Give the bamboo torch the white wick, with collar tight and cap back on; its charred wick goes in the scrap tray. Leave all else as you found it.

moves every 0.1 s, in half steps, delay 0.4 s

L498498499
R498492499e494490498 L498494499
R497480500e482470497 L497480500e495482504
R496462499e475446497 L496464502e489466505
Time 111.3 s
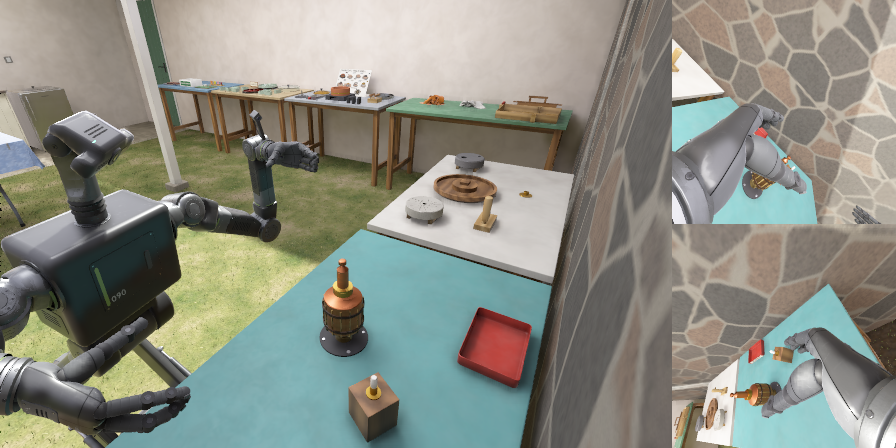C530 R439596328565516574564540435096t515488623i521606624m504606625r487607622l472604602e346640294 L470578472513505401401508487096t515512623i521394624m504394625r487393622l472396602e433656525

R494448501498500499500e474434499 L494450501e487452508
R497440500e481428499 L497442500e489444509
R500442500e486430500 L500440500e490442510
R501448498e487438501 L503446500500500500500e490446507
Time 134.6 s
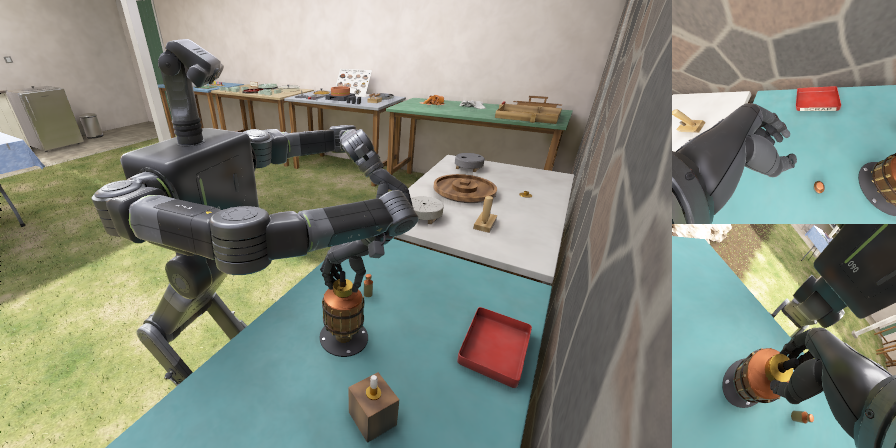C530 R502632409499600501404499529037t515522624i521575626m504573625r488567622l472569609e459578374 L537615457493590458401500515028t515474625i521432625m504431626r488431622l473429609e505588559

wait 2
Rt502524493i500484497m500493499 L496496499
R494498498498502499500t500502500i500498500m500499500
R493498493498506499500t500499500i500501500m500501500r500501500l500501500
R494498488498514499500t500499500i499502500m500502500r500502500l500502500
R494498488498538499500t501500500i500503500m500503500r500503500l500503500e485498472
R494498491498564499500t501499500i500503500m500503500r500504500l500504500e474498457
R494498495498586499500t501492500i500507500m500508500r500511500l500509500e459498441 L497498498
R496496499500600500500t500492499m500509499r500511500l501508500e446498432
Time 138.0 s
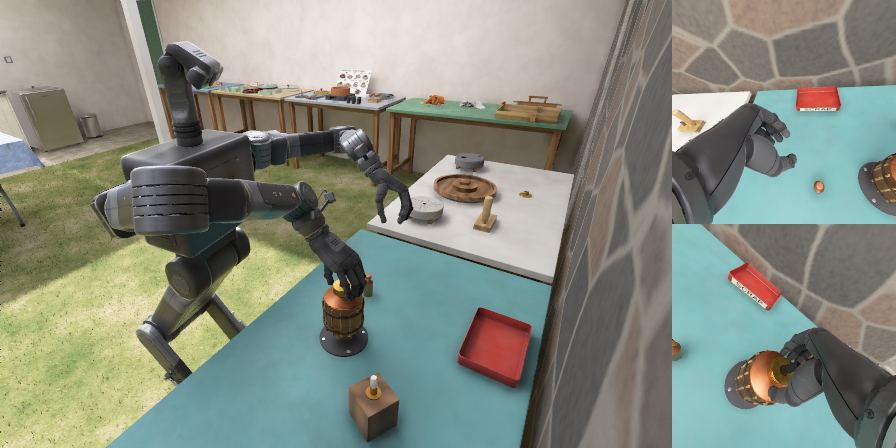C530 R502632409500600500579500439053t515513625i521581626m504581625r488581622l472583609e443553362 L536615457493590458401500515028t515474625i521432625m504431626r488431622l473429609e506589559

R497498498500538500500t500510500i500490500m500490500r500489500l500489500
R497498498500514500500t500512500i500488500m500488500r500488500l500487500
R497498498500504500500t500511499m500492500r500493500l500495500
R497498500t501512497i500492498m500497498l500498500
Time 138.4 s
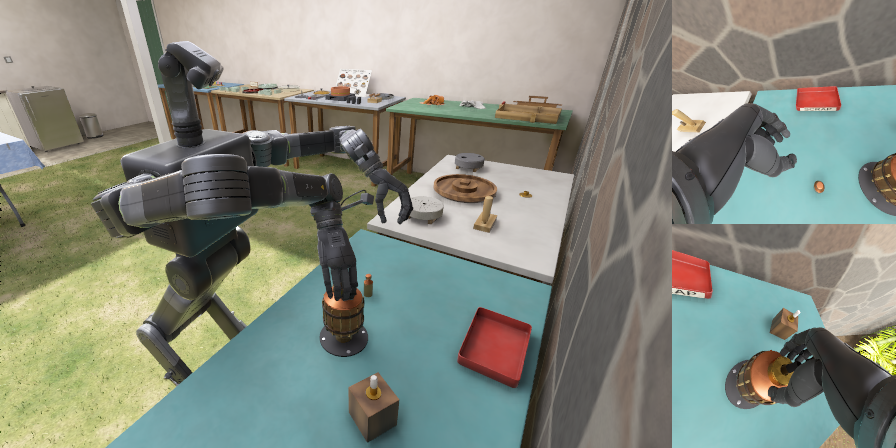C530 R502632409500600500520500402053t515513625i521581626m504581625r488581622l472583609e454555375 L536615457493590458401500515028t515474625i521432625m504431626r488431622l473429609e506589558

Rt503529491i500485495m500494497
R496498502500486500500t504543483i499477493m500489496
R497498500500458500500t503535488i499480494m500490497
R496496499500428500500t501529491i499481495m501488497r500498500l500498500e471480465
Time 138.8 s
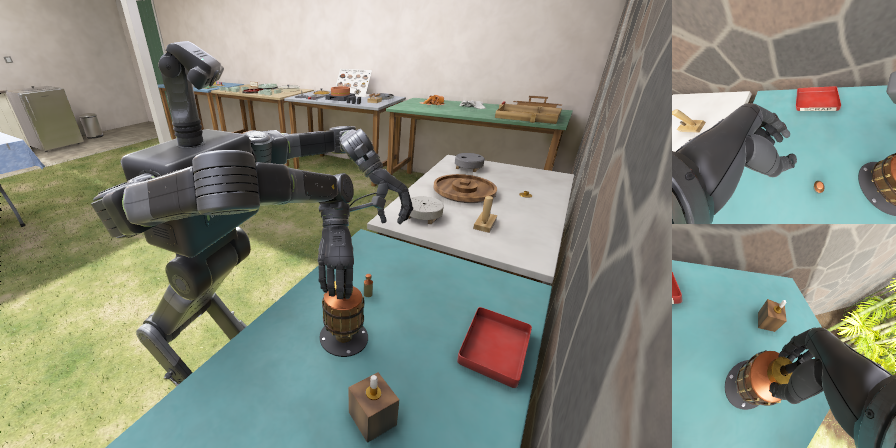C530 R503632408500600500502500400040t515518625i521573626m504574626r488569622l472571609e455554378 L536615457493590458401500515028t515474625i521432625m504431626r488431622l473429609e506589558

R494496498502406501500
R494496498502394501500t502531490i499480495e446484434
R494496498500388500500t502535488i499477494m501487497
R494498498501388498500t502539485i499475493m501486496e430500423
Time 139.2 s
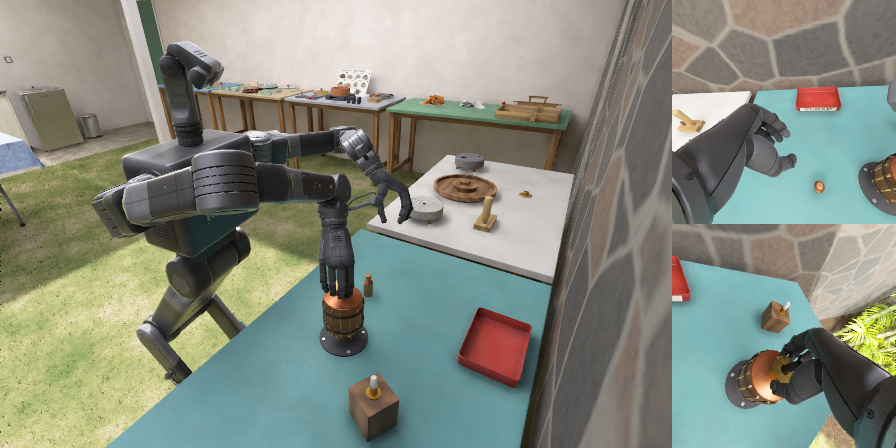C530 R503632409500600500513500401037t516522624i521574625m503575625r488569622l472571609e455554377 L537615457493590457401500515028t515474625i521432625m504431626r488431622l473429609e506589558

R494498498501388498500t502540483i499474492m501485495
R495496497500392500500
R495498497500402500500e438510446
R495498497500412500500e454490472
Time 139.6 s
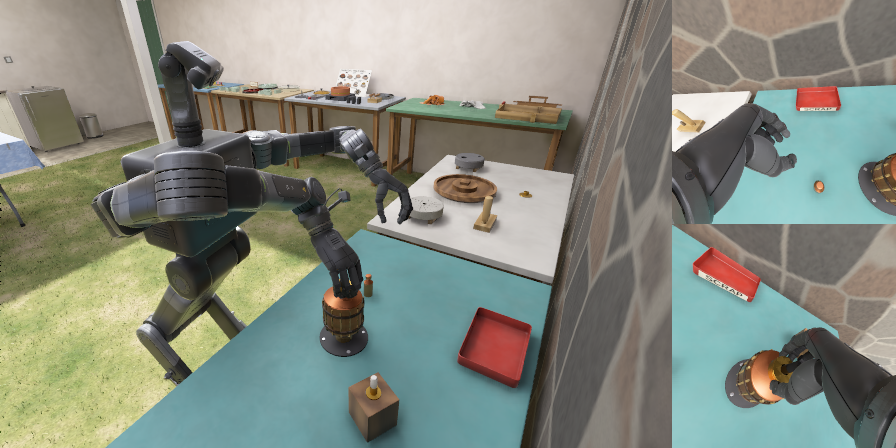C530 R502632409499600500574500433037t516522624i521574625m504575625r488567622l472570609e445551365 L536615457493590457401500515028t515474625i521432625m504431626r488431622l473429609e506589558

R496498495502420501500
R496498495502430501500
R498498496503438500500
R498498496501438498500e489564467
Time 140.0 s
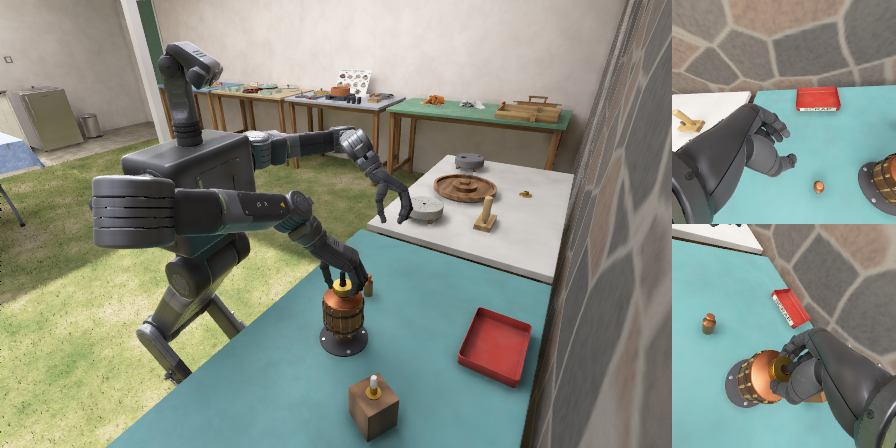C530 R501632409499600499600501499037t516522624i521573625m504575625r488567622l472569609e431553352 L536615457493590457401500515028t515474625i521432625m504431626r488431622l473429609e506589558

R498498496501434498500e494602461
R498498496502430501500e504614471
R501498496502424501500e518612488 Le500500500
R499498494499412502500
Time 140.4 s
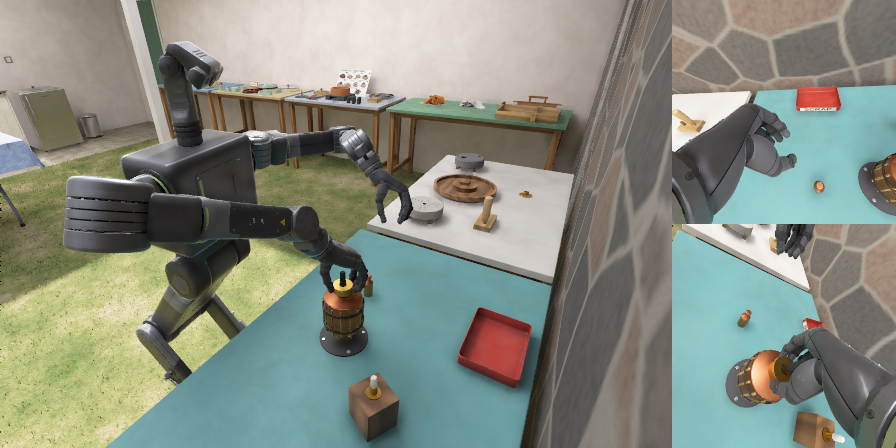C530 R501631409499600500588501548037t516522624i521573625m504575625r488567622l472569609e426553348 L536615457493590457401500515028t515474625i521432625m504431626r488431622l473429609e506589559

R499498494500398500500
R501498496500388500500
R501498496502386501500
R502498497499388502500
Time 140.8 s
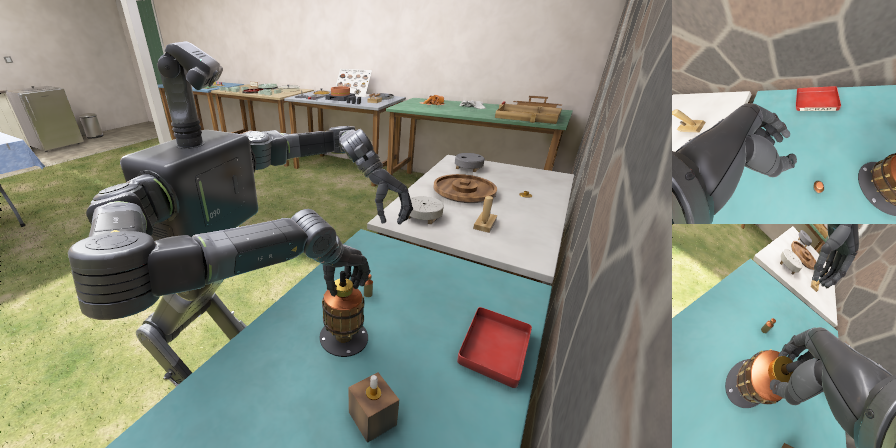C530 R501631408500600500556500583037t516522624i521574625m504575625r488567622l472569609e427573343 L536615457493590458401500515028t515474625i521432625m504431626r488431622l473429609e506589559

R501498498499388502500t502539484e583492579
R501498498499388502500
R501496498499390502500e564482583
R500496500497402500500e551472573
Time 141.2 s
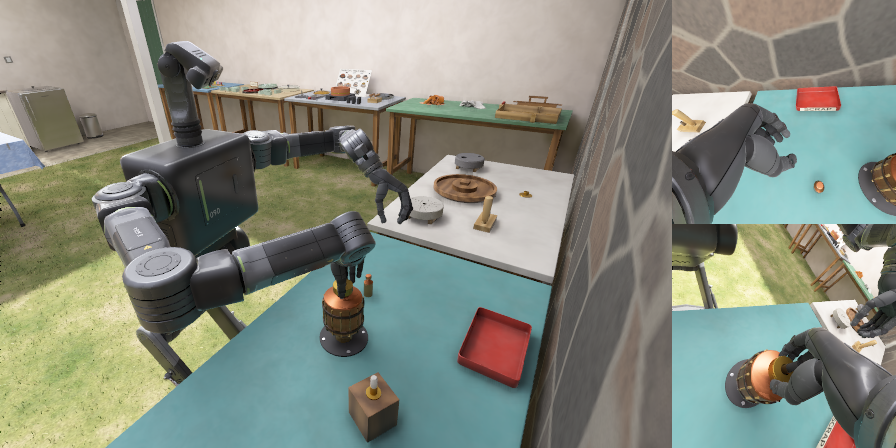C530 R501631408501600500486500599037t516522624i521574625m504575625r488567622l472569609e439583350 L536615457493590458401500515028t515474625i521432625m504431626r488431622l473429609e506589559

R500496500497422500500e537462558
R499496502499454502500
hold
R497498500498496499500
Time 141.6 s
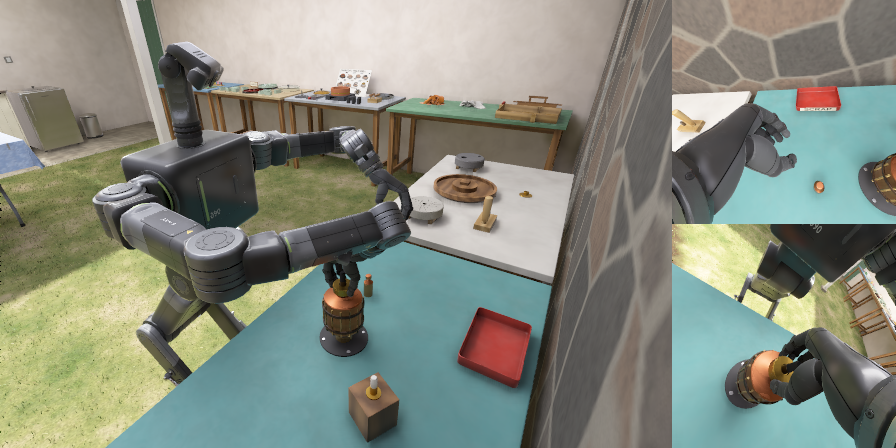C530 R501631407500600501421500562037t516522624i521574625m504575625r488567622l472569609e453582365 L536615457493590458401500515028t515474625i521432625m504431626r488431622l473429609e506589558

hold
hold
Rt500531490i499479494m501487496
R497498500500502500500t499515496i500490498m500494498
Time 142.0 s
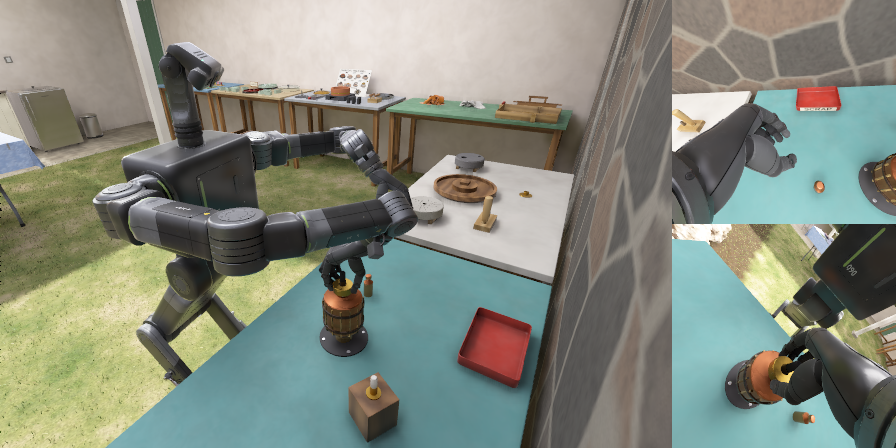C530 R502631407499600500404499529037t516522624i521574625m504575625r488567622l472569609e458578373 L537615457493590458401500515028t515474625i521432625m504431626r488431622l473429609e506589558

Rt500500499i500499500m500499500
R497498500500506500500t500499500i500501500m500501500r500501500l500501500
R497498500500514500500i499502500m500502500r500502500l500502500e496496495
R497498498501538498500t500499500i499502500m500502500r500503500l500503500
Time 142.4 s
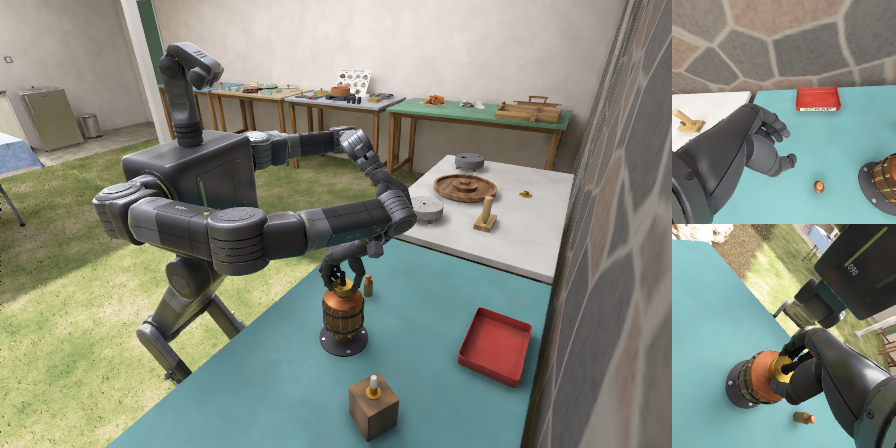C530 R502631407500600500404500529037t516522624i521574625m504575625r488567622l472569609e458577373 L536615457493590457401500515028t515474625i521432625m504431626r488431622l473429609e506589559

R497498498501562498500t500498500i500503500m500503500r500504500l500504500
R494498498500586500500t500491500i500508500m500507500r500512500l500512500e460502442
R493498500500600500500t500493500r500511500
R494496498500608500500t499496500i500503500m500503500e434494423
